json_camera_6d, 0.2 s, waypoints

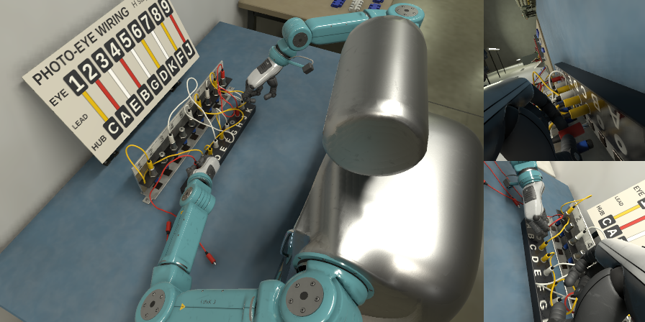R 53 -181 1028, 0 60 80, -94 28 -20, 14, tips 17 27 106, 18 67 107, 6 43 74. L -143 6 1038, -59 -23 78, -72 59 -37, 2, tips 18 -35 106, 18 -57 109, 6 -45 62. Base. Camera 909, 0 -60 -80
{"right": {"position": [0.053, -0.181, 1.028], "rotation": [0.342, 0.753, -0.562, -0.940, 0.276, -0.202], "gripper": 0.014, "thumb": [0.017, 0.027, 0.106], "index": [0.018, 0.067, 0.107], "middle": [0.006, 0.043, 0.074]}, "left": {"position": [-0.143, 0.006, 1.038], "rotation": [0.372, 0.777, 0.508, -0.718, 0.588, -0.372], "gripper": 0.002, "thumb": [0.018, -0.035, 0.106], "index": [0.018, -0.057, 0.109], "middle": [0.006, -0.045, 0.062]}, "base": [0.000, 0.000, 0.000]}

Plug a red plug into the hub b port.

{"right": {"position": [0.053, -0.181, 1.028], "rotation": [0.342, 0.753, -0.563, -0.940, 0.276, -0.202], "gripper": 0.014, "thumb": [0.017, 0.027, 0.106], "index": [0.018, 0.067, 0.107], "middle": [0.006, 0.043, 0.074]}, "left": {"position": [-0.144, 0.006, 1.040], "rotation": [0.375, 0.776, 0.508, -0.717, 0.589, -0.371], "gripper": 0.000, "thumb": [0.018, -0.046, 0.100], "index": [0.021, -0.044, 0.100], "middle": [0.006, -0.045, 0.062]}, "base": [0.000, 0.000, 0.000]}
